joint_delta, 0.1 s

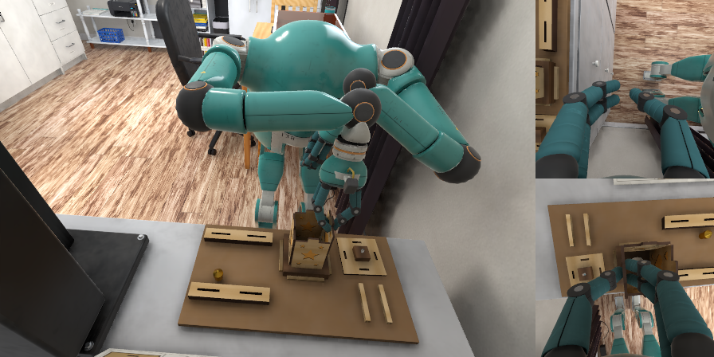R joints 117 32 -68 95 -107 100 -3, 531 34 152, 34 -7 -94, -4 -100 6, 0, tips 0 -9 145, 12 6 146, -12 7 146. L joints 88 41 -42 144 82 -98 112, 296 4 130, 3 -37 -93, -100 0 -3, 12, tips 0 15 146, 12 -14 147, -12 -14 147. Torso joints 375. Camera 895 -103 600, -74 0 -68, -4 100 4

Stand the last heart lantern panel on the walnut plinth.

R499498499502499500504500t500519490i500485492m500486493 L500500500500500500500501t500500500i500499500m500501500
